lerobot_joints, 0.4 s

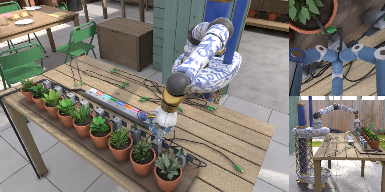R joints -43 63 -50 66 34 63 151, 651 139 121, 12 -20 -97, -88 -48 -1, 4, tips 0 -7 134, 11 7 130, -7 5 135. Torso joints 559. Base. Camera 1145 457 736, -64 -49 -58, -60 80 -1
{"j1.pos": -42.7, "j2.pos": 62.9, "j3.pos": -49.8, "j4.pos": 65.8, "j5.pos": 34.0, "j6.pos": 62.9, "j7.pos": 151.3, "grip.pos": 3, "thumb_x.pos": 0.0, "thumb_y.pos": -7.3, "thumb_z.pos": 134.5, "index_x.pos": 11.3, "index_y.pos": 6.6, "index_z.pos": 130.4, "middle_x.pos": -7.3, "middle_y.pos": 5.4, "middle_z.pos": 134.7, "t1.pos": 559.4, "forward.pos": 0.0, "left.pos": 0.0, "turn_left.pos": 0.0}

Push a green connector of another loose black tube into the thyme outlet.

{"j1.pos": -41.7, "j2.pos": 61.2, "j3.pos": -50.2, "j4.pos": 66.3, "j5.pos": 33.4, "j6.pos": 63.7, "j7.pos": 149.8, "grip.pos": 0, "thumb_x.pos": 0.0, "thumb_y.pos": -2.2, "thumb_z.pos": 130.4, "index_x.pos": 11.5, "index_y.pos": 6.1, "index_z.pos": 130.1, "middle_x.pos": -0.3, "middle_y.pos": 0.4, "middle_z.pos": 129.7, "t1.pos": 559.4, "forward.pos": 0.0, "left.pos": 0.0, "turn_left.pos": 0.0}
